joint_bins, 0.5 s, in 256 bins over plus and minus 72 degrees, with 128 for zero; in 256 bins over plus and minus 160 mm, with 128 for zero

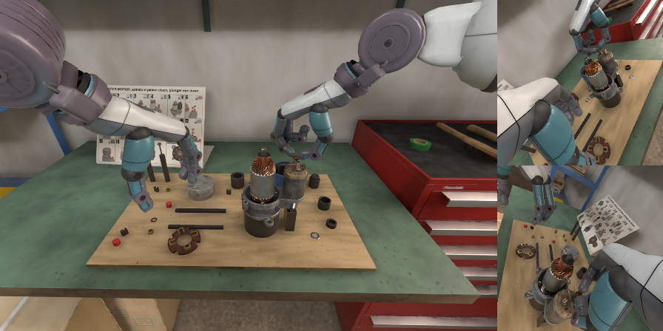R joints -19 131 63 113 114 -47 1, 682 -95 203, -3 2 -100, 57 82 0, 0, tips 24 43 134, 27 71 136, 9 55 85. L joints 124 63 -65 135 83 -79 42, 567 149 205, 0 0 -100, -85 52 0, 74, tips 21 -11 153, 30 -105 155, 5 -105 154. Torso joints 324. Base. Camera 256 2 437, 86 2 -52, 2 -100 0

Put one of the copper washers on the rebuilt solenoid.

127 128 127 129 127 129 128 0 128 128 128 128 128 128 128 128 128 128 128 128 128 128 128 128 158 128 128 128 128 128 128 128 128 128 128 128 128 128
